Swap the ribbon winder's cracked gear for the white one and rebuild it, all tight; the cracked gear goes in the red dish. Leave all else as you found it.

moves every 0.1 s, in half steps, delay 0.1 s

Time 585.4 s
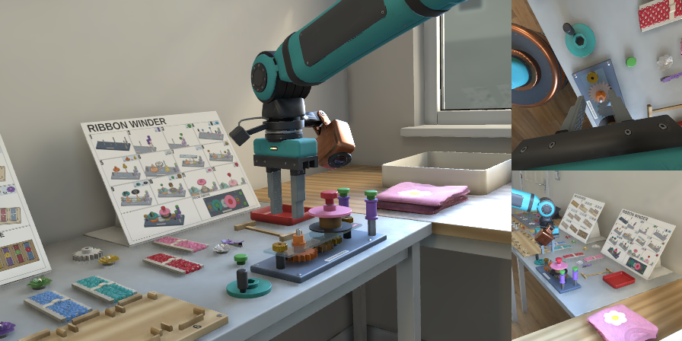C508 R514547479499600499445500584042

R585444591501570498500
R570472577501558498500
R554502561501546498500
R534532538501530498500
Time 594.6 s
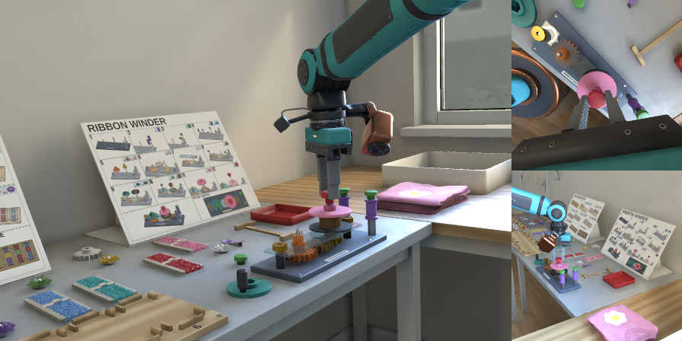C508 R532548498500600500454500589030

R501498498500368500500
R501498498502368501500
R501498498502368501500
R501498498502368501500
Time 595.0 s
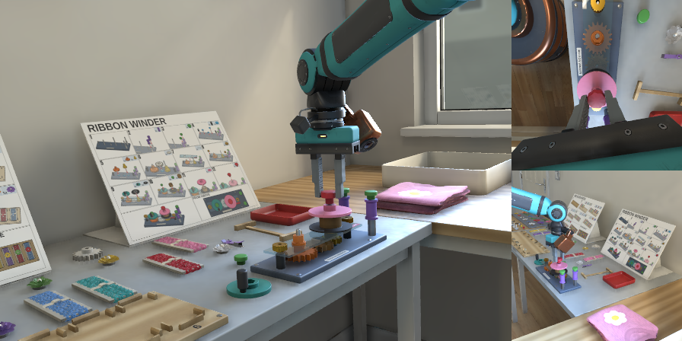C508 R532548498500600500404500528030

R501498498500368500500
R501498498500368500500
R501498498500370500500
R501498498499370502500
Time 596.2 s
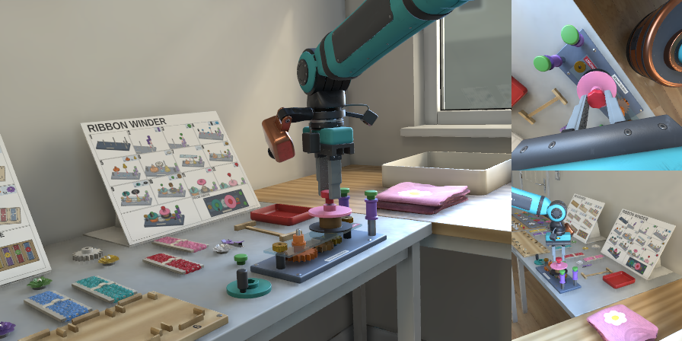C508 R532548498500600500556500417030

R501498498500368500500
R501498498500386500500
R501498498500414500500
R501498498500448500500
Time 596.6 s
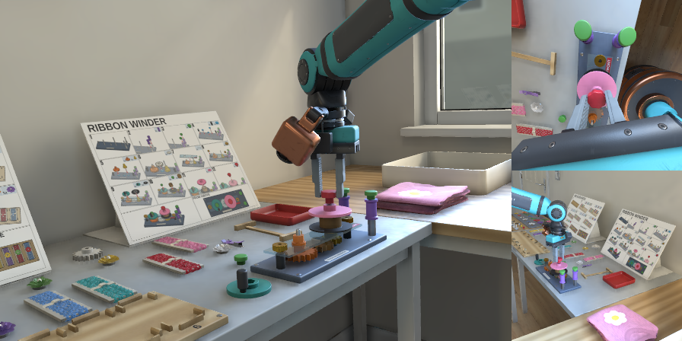C508 R532548498500600500597500478030

R501498498500474500513
hold
hold
R501496498500530500500
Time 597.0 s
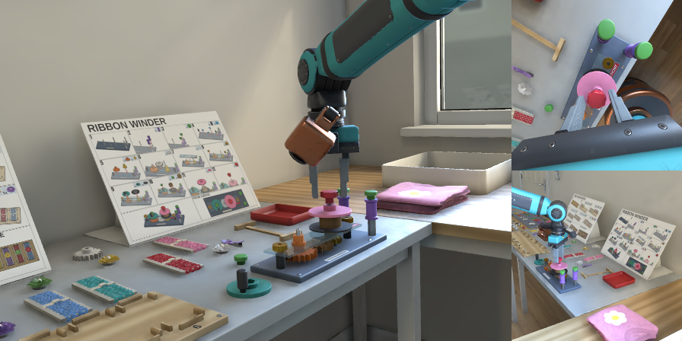C508 R532548498500600500600500495043

R501496498500574500500
R501498498500610500500
R501498498500626500500
R499498497500630500500
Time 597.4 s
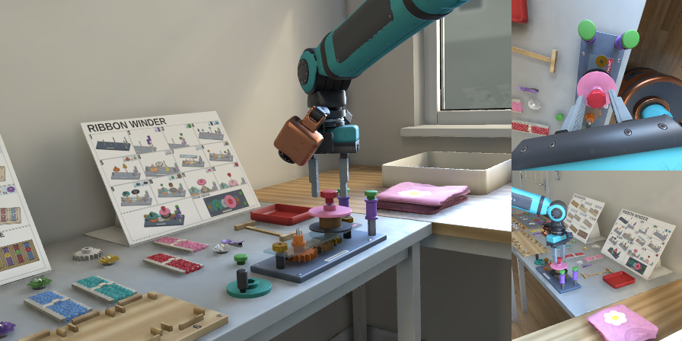C508 R532548498500600500587500451043

R499496497500632500500
R501498498500632500500
R501498496500632500500
R501498496500632500500
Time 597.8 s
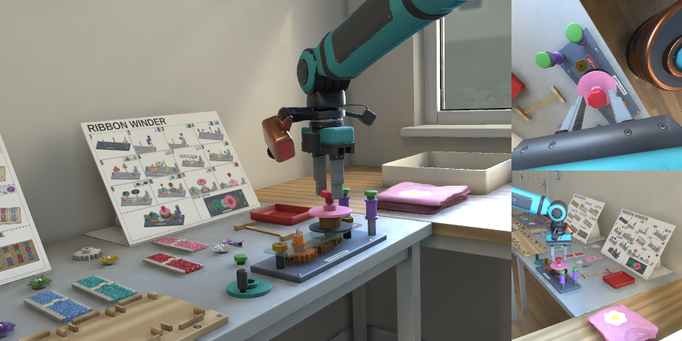C508 R532548498500600499524499403043

R501496498502632501500
R501496498503632499500
R501498498501630498500
R499498497500630500500
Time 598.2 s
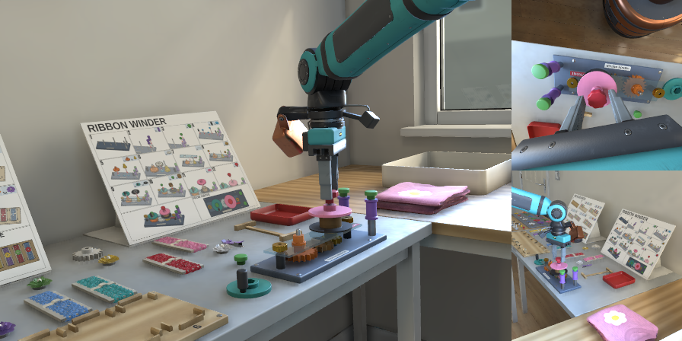C508 R532548498500600500455500411043

R499498497500630500500
R501498498500632500500
R501498498500632500500
R501498498500632500500
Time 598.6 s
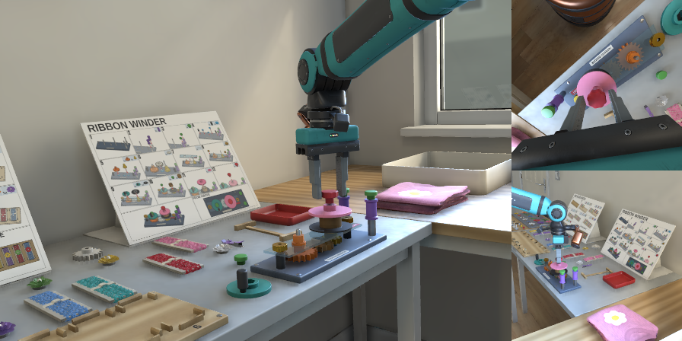C508 R532548498500600500404500471043

R499496497501632498500
R499496497501632498500
R501498498501630498500
R501498498500630500500
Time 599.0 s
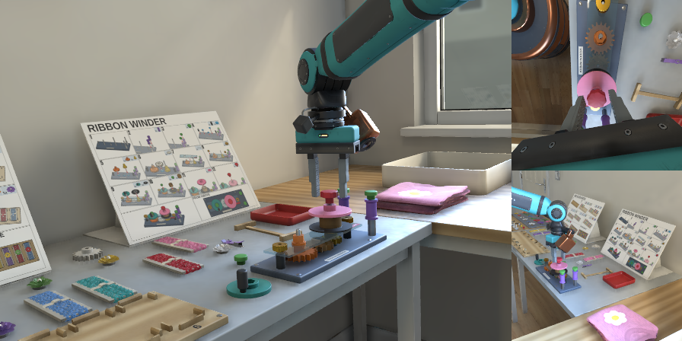C508 R532548498500600500414500551043

R501498498500632500500
R501498498500632500500
R501498498500632500500
R501498498500630500500
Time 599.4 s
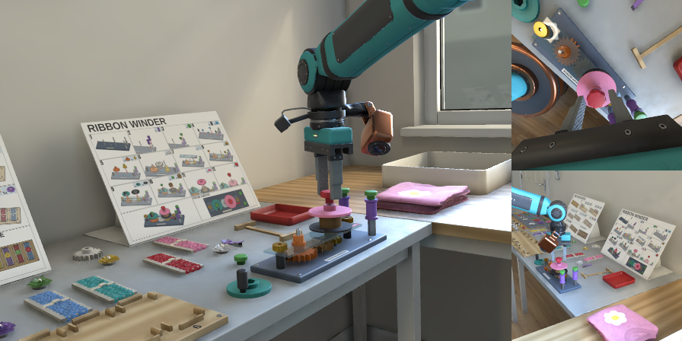C508 R532548498500600500487500599043

R499496497500630500500
R499496497500622500500
R501498498500598500500
R501498498499568502500
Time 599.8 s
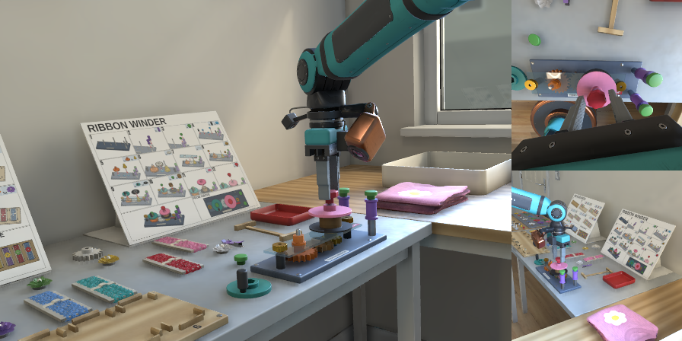C508 R532548498500600500561500579043

R501498498499534502500
R501498496500514500460
R501498496500502500460
R501498498500500500461
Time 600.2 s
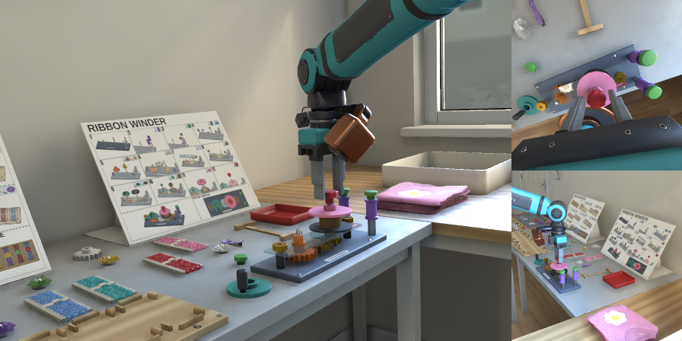C508 R532548498500600500577500564039

hold
hold
hold
R501496498500454500500
R501496498500408500500
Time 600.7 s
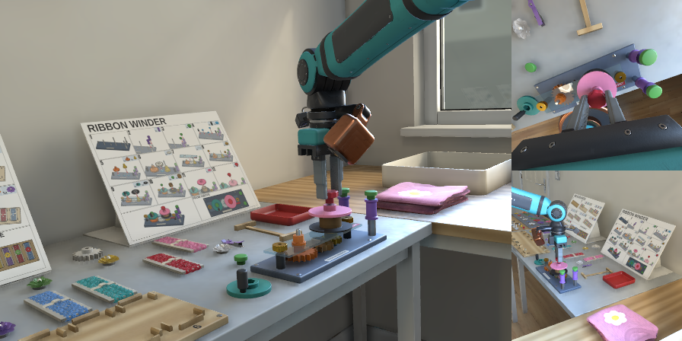C508 R532548498500600500576500564030

R501496498500376500500
R501496498500370500500
R501496498500370500500
R501496498500368500500
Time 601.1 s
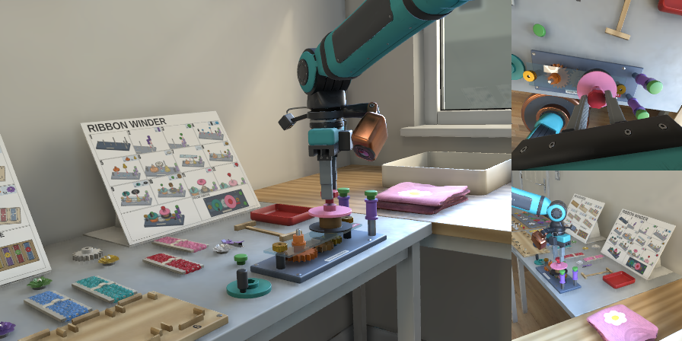C508 R532548498500600500524500597030

R501496498500368500500
R501496498500368500500
R501496498500368500500
R501496498500368500500
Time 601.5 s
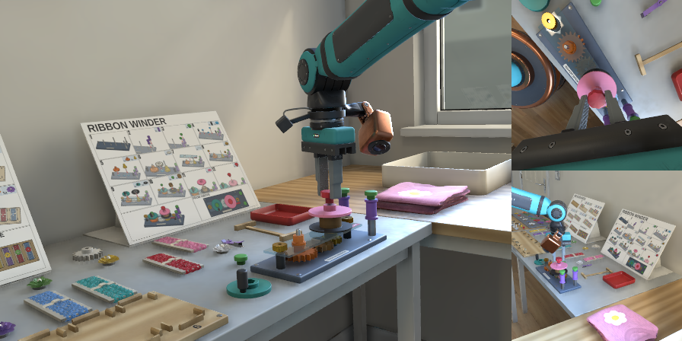C508 R532548498500600500437500578030

R501496498500368500500
R501496498500370500500
R501496498500370500500
R501496498500368500500
